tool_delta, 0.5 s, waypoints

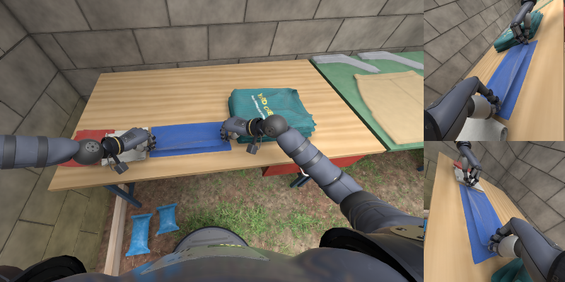R 56 541 391, -22 96 14, -81 -26 52, 0, tips 16 42 125, 22 51 125, 6 47 125, -10 43 56, -22 42 51. L -238 542 349, 17 96 23, -57 29 -77, 0, tips 15 -40 125, 23 -47 125, 7 -53 127, -10 -43 56, -22 -42 51. Base. Head -5 55. Camera 1371, 0 82 57, 100 0 0

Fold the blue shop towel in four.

R504495502504499502500t502536482i498483492m497484490r500500500l500500500 L503505501t505464482i496514493m497518490r500500500l501501501 B500500500 E501500
